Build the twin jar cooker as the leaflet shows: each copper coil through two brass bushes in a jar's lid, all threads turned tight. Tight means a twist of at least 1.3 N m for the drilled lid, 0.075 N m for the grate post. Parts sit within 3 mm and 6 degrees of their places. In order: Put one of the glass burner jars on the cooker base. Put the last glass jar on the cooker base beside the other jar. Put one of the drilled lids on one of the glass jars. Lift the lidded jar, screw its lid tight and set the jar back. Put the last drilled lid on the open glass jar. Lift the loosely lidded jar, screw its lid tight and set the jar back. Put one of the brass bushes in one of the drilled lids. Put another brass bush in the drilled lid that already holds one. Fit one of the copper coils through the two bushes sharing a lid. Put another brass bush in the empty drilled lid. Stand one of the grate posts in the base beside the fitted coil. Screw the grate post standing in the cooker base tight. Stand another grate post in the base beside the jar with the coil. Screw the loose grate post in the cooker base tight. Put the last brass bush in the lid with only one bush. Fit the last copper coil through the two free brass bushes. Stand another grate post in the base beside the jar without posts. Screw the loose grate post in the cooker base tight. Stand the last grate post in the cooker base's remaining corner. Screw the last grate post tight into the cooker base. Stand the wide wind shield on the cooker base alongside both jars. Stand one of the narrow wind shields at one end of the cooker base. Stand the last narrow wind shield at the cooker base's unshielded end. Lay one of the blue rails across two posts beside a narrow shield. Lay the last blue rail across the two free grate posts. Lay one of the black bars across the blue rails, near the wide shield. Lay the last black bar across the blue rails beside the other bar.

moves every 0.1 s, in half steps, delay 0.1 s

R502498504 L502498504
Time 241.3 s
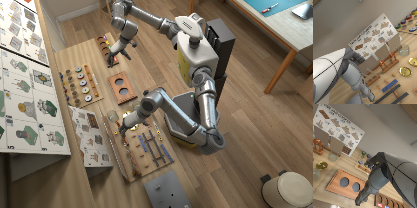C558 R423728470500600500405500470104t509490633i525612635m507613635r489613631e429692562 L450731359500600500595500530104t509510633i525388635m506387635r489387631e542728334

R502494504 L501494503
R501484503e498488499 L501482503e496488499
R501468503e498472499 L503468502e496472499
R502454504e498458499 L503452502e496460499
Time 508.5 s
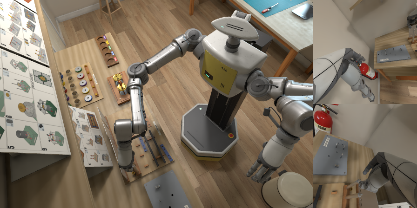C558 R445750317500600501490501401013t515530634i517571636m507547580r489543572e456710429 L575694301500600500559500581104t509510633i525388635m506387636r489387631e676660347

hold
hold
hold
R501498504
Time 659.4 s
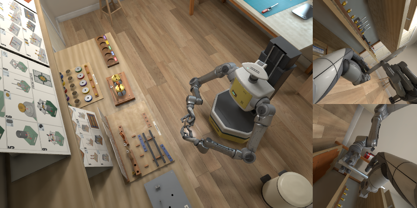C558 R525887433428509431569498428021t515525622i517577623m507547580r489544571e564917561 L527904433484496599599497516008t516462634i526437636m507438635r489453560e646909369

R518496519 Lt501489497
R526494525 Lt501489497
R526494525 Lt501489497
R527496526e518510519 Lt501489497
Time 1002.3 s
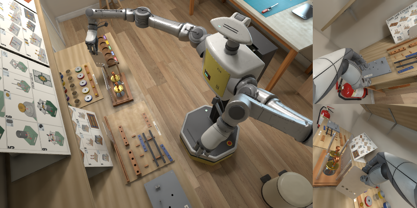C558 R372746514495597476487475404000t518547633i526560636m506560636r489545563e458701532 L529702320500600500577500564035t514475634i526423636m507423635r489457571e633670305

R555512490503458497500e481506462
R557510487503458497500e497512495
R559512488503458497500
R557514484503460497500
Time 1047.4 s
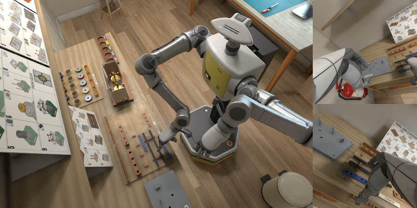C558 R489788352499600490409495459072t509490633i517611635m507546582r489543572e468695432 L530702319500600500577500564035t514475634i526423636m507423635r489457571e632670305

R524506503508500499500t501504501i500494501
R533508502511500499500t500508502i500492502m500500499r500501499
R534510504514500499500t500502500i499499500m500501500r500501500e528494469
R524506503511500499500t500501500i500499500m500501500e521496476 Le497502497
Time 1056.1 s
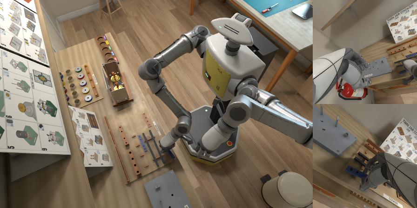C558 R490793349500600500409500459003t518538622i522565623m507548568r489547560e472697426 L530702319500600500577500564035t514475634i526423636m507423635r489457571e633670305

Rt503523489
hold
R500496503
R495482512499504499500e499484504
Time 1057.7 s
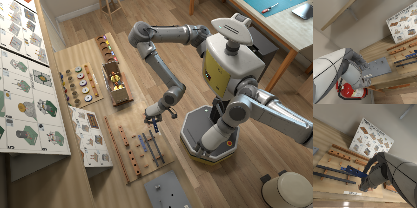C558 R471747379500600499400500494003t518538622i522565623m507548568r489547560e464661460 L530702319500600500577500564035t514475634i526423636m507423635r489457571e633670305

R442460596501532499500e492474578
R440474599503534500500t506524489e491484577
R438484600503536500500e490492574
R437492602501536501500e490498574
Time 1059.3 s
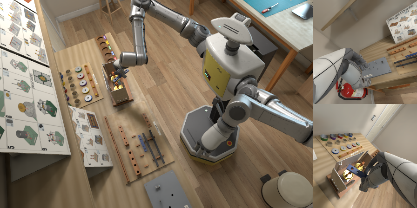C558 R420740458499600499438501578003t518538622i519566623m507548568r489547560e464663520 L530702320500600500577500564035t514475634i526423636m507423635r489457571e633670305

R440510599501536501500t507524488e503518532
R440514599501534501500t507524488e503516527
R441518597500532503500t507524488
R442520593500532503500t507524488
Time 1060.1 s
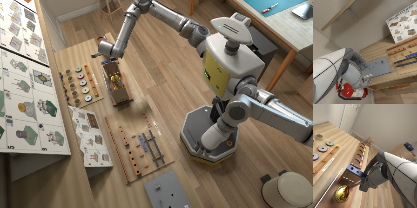C558 R397747494499600500477500597003t518538622i519566623m507548568r489547560e465671530 L529702320500600500577500564035t514475634i526423636m507423635r489457571e633670305

Rt506524488
Rt506524488
Rt506524488
Rt506524488
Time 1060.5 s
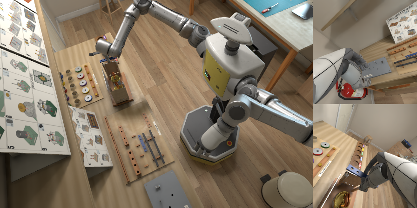C558 R396747496498600500480500598003t518538622i519566623m507548568r489547560e465672530 L530702320500600500577500564035t514475634i526423636m507423635r489457571e633670305

R501498501t506524488
Rt506524488
R503498500t506524488
Rt506524488
Rt506524488
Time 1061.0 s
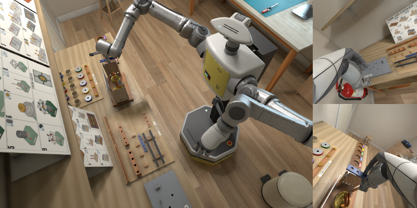C558 R395747496498600500480500598003t518538622i519566623m507548568r489547560e465672530 L530702320500600500577500564035t514475634i526423636m507423635r489457571e633670305

Rt506524488
Rt506524488
E495500
E474500
E442501
E410502
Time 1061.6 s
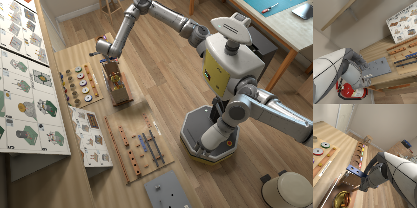C558 R396747496498600500480500598003t518538622i519566623m507548568r489547560e464672530 L530702320500600500577500564035t514475634i526423636m507423635r489457571e633670305

E391502
E393502
E415501
hold
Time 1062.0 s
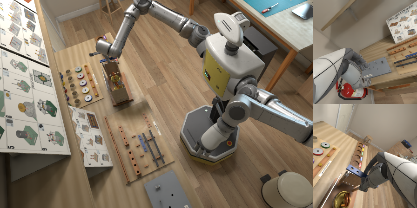C558 R396747496498600500480500598003t518538622i519566623m507548568r489547560e464672530 L530702320500600500577500564035t514475634i526423636m507423635r489457571e633670305

hold
hold
hold
hold
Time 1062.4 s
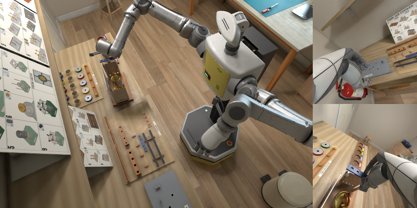C558 R396747496498600500480500598003t518538622i519566623m507548568r489547560e464672530 L530702320500600500577500564035t514475634i526423636m507423635r489457571e633670305

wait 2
R502504502490494499500e505498509
R502510502480488497500
R502512502474484497500
R501510504476486499500
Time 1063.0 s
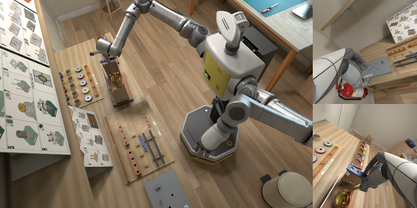C558 R395749496500600491475509596003t518538622i519566623m507548568r489547560e467672534 L529702320500600500577500564035t514475634i526423636m507423635r489457571e633669306

R502506502486492500500
hold
R500498498498498500500
hold
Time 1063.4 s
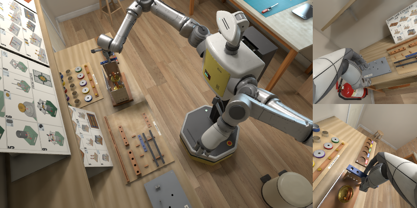C558 R395750496501598483470517594003t518538622i519566623m507548568r489547560e468673537 L530702320500600500577500564035t514475634i526423636m507423635r489457571e633670305

hold
R504496502
hold
hold
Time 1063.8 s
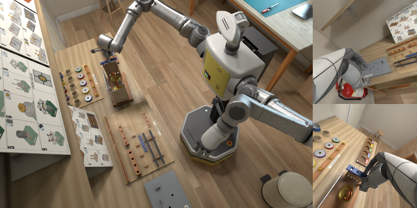C558 R395750496502598482470518594003t518538622i519566623m507548568r489547560e468673537 L530702320500600500577500564035t514475634i526423636m507423635r489457571e633669305

R504496501
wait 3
R502498500503500504500
R502500498507500507500
R502506498
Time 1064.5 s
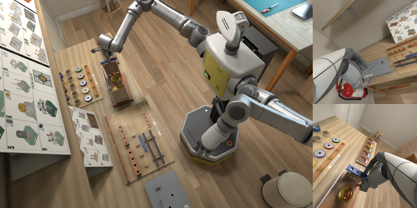C558 R395750496501599483469516594003t518538622i519566623m507548568r489547560e468673538 L530702320500600500577500564035t514475634i526423636m507423635r489457571e633670305

R502510500
R502514500500500502500
R502516500
R502516502
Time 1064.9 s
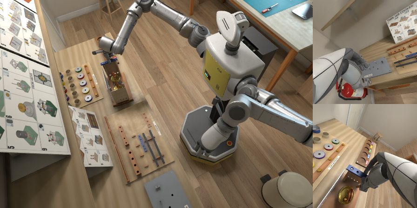C558 R395753495498599485469513594003t518538622i519566623m507548568r489547560e468674537 L529702320500600500577500564035t514475634i526423636m507423635r489457571e633670305

R502512502
hold
hold
R502504500
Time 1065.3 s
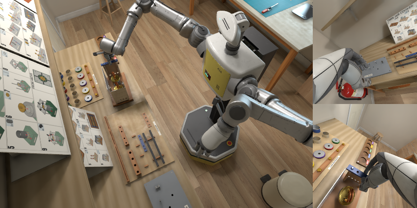C558 R395755495497599485469513594003t518538622i519566623m507548568r489547560e467674537 L530702320500600500577500564035t514475634i526423636m507423635r489457571e633670305

hold
Rt505519492i503484493
Rt502507498i501494498
Rt500499500i499500500
Ri499501500
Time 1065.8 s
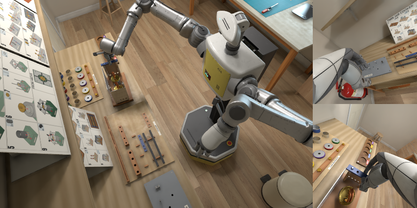C558 R395755495497599485469513594003t518538622i519566623m507548568r489547560e467675537 L530702320500600500577500564035t514475634i526423636m507423635r489457571e633670305

Rt500499500i500501500
Rt500499500i500501500
Rt500498500i500503500
Rt499492500i499507500m500499504r500499503
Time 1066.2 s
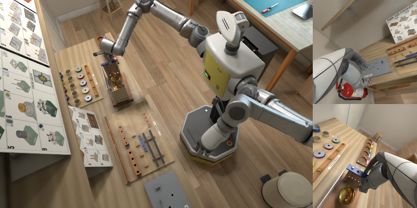C558 R395755495498599485469513594007t517535622i518568623m507548568r489547560e467675537 L530702320500600500577500564035t514475634i526423636m507423635r489457571e633670305

Rt499492500i499507500m500499506r500497506
Rt499495500i499503500m500500506r500497507
Rm500500507r500498507
Ri500499500m500500506
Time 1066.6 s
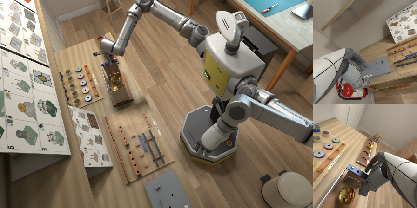C558 R395755495498599485469513594017t516528622i517575623m507547573r489544566e467675537 L530702320500600500577500564035t514475634i526423636m507423635r489457571e633670305

Rr500500503
Rm500500502
hold
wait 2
R502486500
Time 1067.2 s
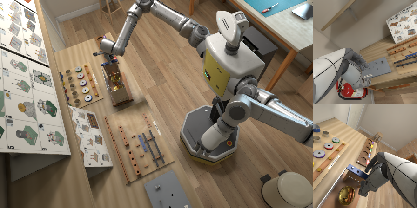C558 R395755495498599485469513594017t516528622i517574623m507547580r489543571e467675537 L530702320500600500577500564035t514475634i526423636m507423635r489457571e633670305

R502474500
R502462500
R504462502
R502472502
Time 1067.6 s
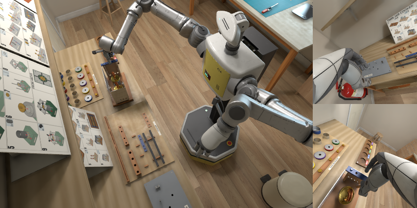C558 R395749495498599485469513594017t516528622i517574623m507547580r489543571e469673538 L530702320500600500577500564035t514475634i526423636m507423635r489457571e633670305

Re497492490
R502498500
hold
R504496499t500498500i500501500
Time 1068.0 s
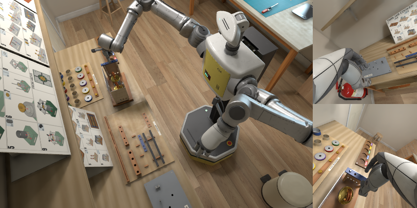C558 R395748495498599485469513594017t516528622i517574623m507547580r489543571e469672537 L530702320500600500577500564035t514475634i526423636m507423635r489457571e633670305

R512488483502494500500t499495500i499505500
R523478461502486500500t499492500i499508500
R535466436502478500500t498490503i499510503
R543456417502474500500t498489506i500510507
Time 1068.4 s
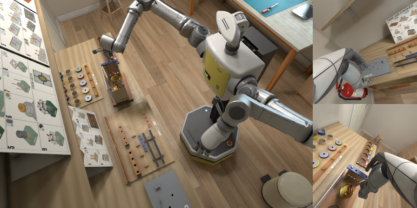C558 R398745490498599486463512592027t515521623i517581624m507547580r489543571e469671537 L530702320500600500577500564035t514475634i526423636m507423635r489457571e633670305

R549452405502470498500t497486509i500509509e494470467
R553456402502468498500t497488508i500510508e493468461
R554462398502466500500t498491504i500508504e492472457
R554472398502464500500t499492501i500510501e488478452
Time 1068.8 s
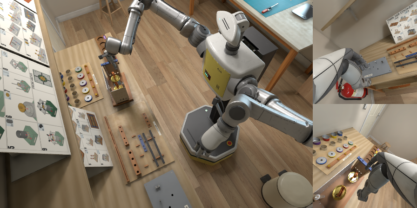C558 R409735468501599488442510581052t511504633i516597635m507547580r489543571e468664529 L530702320500600500577500564035t514475634i526423636m507423635r489457571e633670305

R554482398502464498500t499495500i500508500e487480448
R554488396502464500500t499496500
R554494396502464500500
R556496396502464500500t500498500
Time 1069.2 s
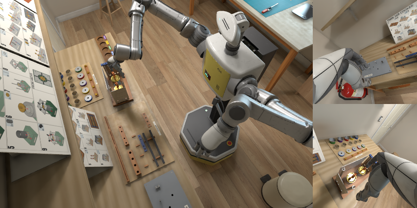C558 R420733447503600492423508563061t510498634i516605635m507547580r489543571e465660518 L530702320500600500577500564035t514475634i526423636m507423635r489457571e633670305

R556498396502466500500e485486429
R556498396502466502500e487486426
R556498396500464502500e490490424
R556500396500464500500e492496424
